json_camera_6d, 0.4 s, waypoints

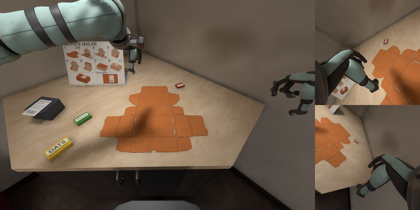R 342 -6 334, 0 72 70, 0 -70 72, 38, tips 13 4 99, 13 73 97, 5 36 63. L -81 -145 468, 2 70 71, -22 70 -68, 38, tips 13 -4 99, 13 -73 97, 5 -37 63. Base. Head 0 41. Camera 542, 0 -72 -70
{"right": {"position": [0.342, -0.006, 0.334], "rotation": [-1.000, 0.001, 0.000, -0.001, -0.698, 0.716], "gripper": 0.038, "thumb": [0.013, 0.004, 0.099], "index": [0.013, 0.073, 0.097], "middle": [0.005, 0.036, 0.063]}, "left": {"position": [-0.081, -0.145, 0.468], "rotation": [0.976, 0.142, -0.165, -0.217, 0.696, -0.684], "gripper": 0.038, "thumb": [0.013, -0.004, 0.099], "index": [0.013, -0.073, 0.097], "middle": [0.005, -0.037, 0.063]}, "base": [0.000, 0.000, 0.000], "head": [0.000, 0.717]}

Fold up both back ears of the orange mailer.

{"right": {"position": [0.342, -0.006, 0.334], "rotation": [-1.000, 0.001, 0.001, 0.000, -0.698, 0.717], "gripper": 0.028, "thumb": [0.013, 0.013, 0.092], "index": [0.013, 0.067, 0.093], "middle": [0.006, 0.036, 0.062]}, "left": {"position": [-0.109, -0.101, 0.538], "rotation": [0.873, 0.324, -0.364, -0.485, 0.651, -0.584], "gripper": 0.028, "thumb": [0.013, -0.013, 0.092], "index": [0.013, -0.067, 0.092], "middle": [0.005, -0.037, 0.062]}, "base": [0.000, 0.000, 0.000], "head": [-0.001, 0.717]}
